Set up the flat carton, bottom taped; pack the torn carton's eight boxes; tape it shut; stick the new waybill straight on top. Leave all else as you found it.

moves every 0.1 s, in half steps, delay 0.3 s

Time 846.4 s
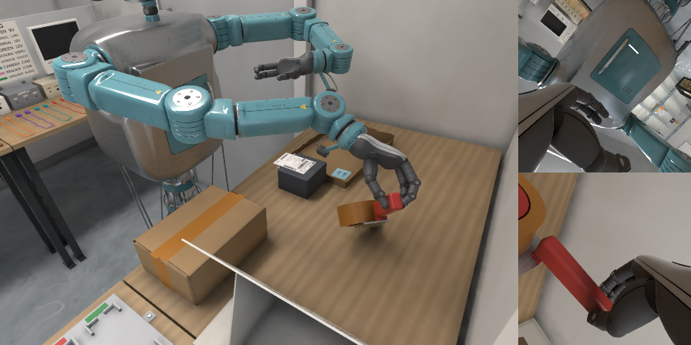C535 R555605368499561421600500499016t517532624i523563625m505562624e459568405 L502571467436493424577492436062t516491625i521415625m504415625e533556553

R428592463544532490500
R440600471544524486500
R454602478543516484500
R468596485539510484500
R481582491531506487500
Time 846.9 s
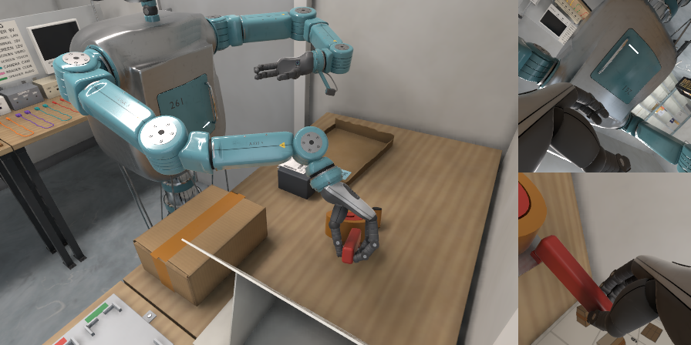C535 R535624358482584449594500466016t517531624i523563625m505562625e448578391 L502571467436493424577492436062t516491625i521415625m504415625e533556553

R489568494526502489500
R496550495518500490500
R498534496512500493500
R500516500
R500504500503498501500
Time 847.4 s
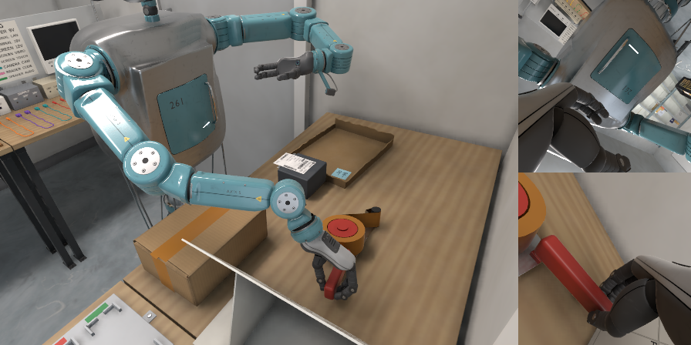C535 R527650355492598483590500457016t517531624i523562625m505562625e439589388 L502571467436493424577492436062t516491625i521415625m504415625e533556553

hold
hold
R498500501t499523491i498486495m500491496
Rt499508498i499495499m500497499
Rt500499500i500501500m500501500
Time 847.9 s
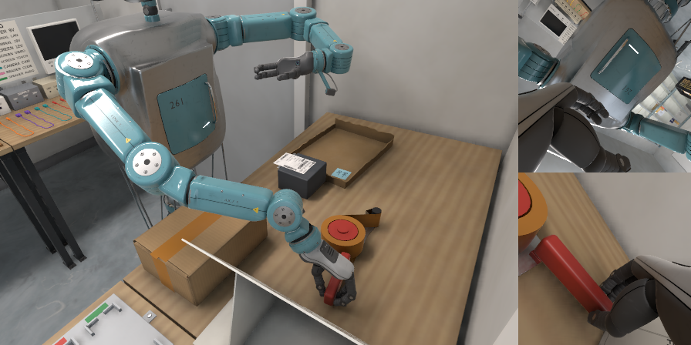C535 R527653355494599487590500457016t516532624i523563625m505562625e439590389 L502571467436493424577492436062t516491625i521415625m504415625e533556553

Rt500499500i501501500m500501500
R500500500t500498500i501502500m500502500
Rt500498500i500502500m500502500
Rt499494500i500505500m500505500
Rt499494500i499506500m500505500
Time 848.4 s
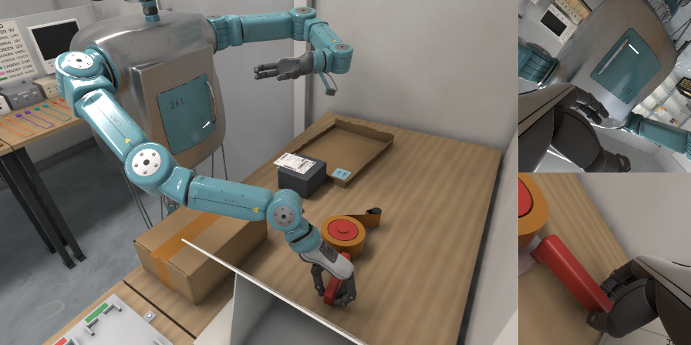C535 R527653355494599487590500457021t517529624i523565625m505564626e439590389 L502571467436493424577492436062t516491625i521415625m504415625e533556553

Ri499504500m499504500
Rt499498500i499501500
hold
hold
R501484502i499500500e495490489
R502466506
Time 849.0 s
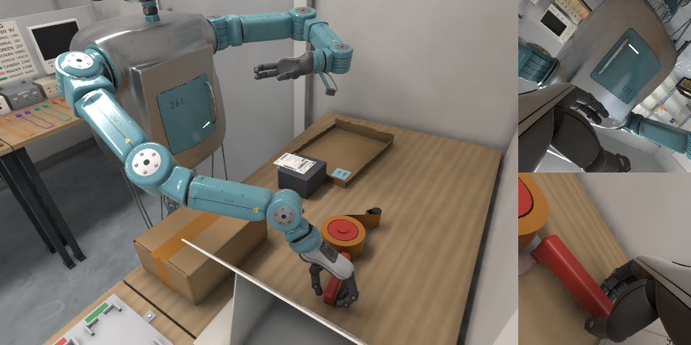C535 R527653355494599487590500457033t516523624i522571625m504570626e439590389 L502571467436493424577492436062t516491625i521415625m504415625e533556553

R502450506
R503446507
R503448507
R502458506
R502476504500500500500
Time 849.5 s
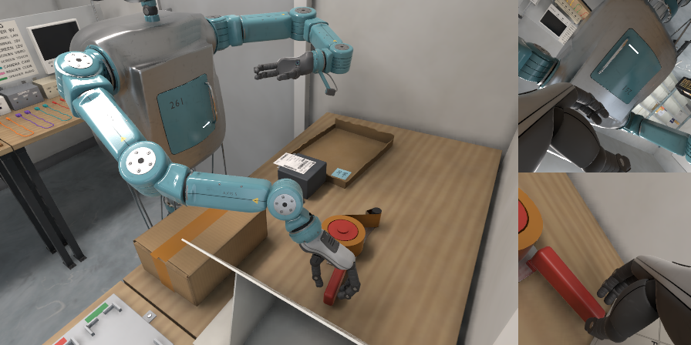C535 R527646356494599487590500457033t515523624i521571625m504570626e438588386 L502571467436493424577492436062t516491625i521415625m504415625e533556553

hold
hold
hold
B496499499
B484499498
B469499496
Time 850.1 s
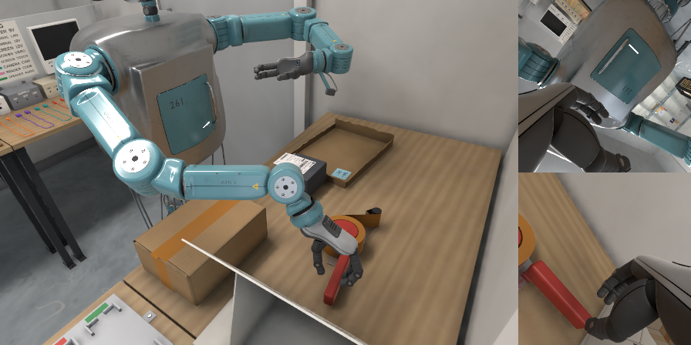C535 R528638357494599487590500457033t515523624i521571625m504570626e437586384 L502571467436493424577492436062t516491625i521415625m504415625e533556553

B456499495
B448499494
B446499493
B450499494
B460499495
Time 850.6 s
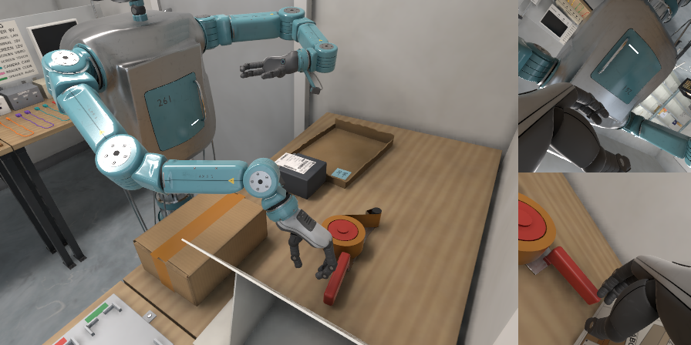C535 R514638364494599487590500456033t515523624i521571625m504570626e426586390 L489571473435493425576492435062t516491625i521415625m504415625e524556558

B475499497
B491500499
hold
hold
hold
